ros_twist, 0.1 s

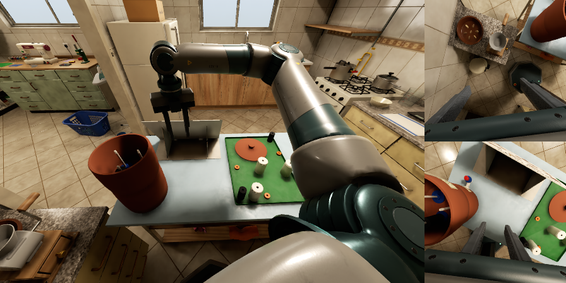R 549 -148 336, 0 1 -100, -18 -98 -1, 48. L 366 484 500, 0 0 -100, 0 -100 0, 128. Base. Head -31 43. Camera 126 -40 689, 63 -37 -68, -51 -86 0

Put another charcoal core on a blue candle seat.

right_twist: {linear: {x: 0.002, y: -0.271, z: -0.091}, angular: {x: 0.00, y: 0.00, z: 0.00}}
right_gripper: {position: 0.048}
left_twist: {linear: {x: 0.001, y: -0.003, z: 0.001}, angular: {x: 0.00, y: 0.00, z: 0.00}}
left_gripper: {position: 0.128}
cmd_vel: {linear: {x: 0.000, y: 0.000}, angular: {z: 0.00}}
head: {pan: 0.00, tilt: 0.00}
